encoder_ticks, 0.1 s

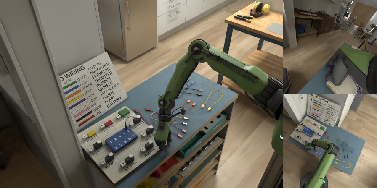R joints -50 108 100 23 89, 407 -362 900, -10 21 -97, 82 57 4, 1, tips 18 35 106, 19 59 107, 7 43 69, -10 40 61. Torso joints 714. Base. Camera 824 313 1941, -30 -69 -66, -90 44 -4
1481,3280,3182,2311,3057,1,18,35,106,19,59,107,7,43,69,-10,40,61,714,0,0,2048

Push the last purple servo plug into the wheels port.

1486,3281,3167,2353,3062,0,18,36,106,19,57,106,7,43,67,-10,41,59,714,0,0,2048
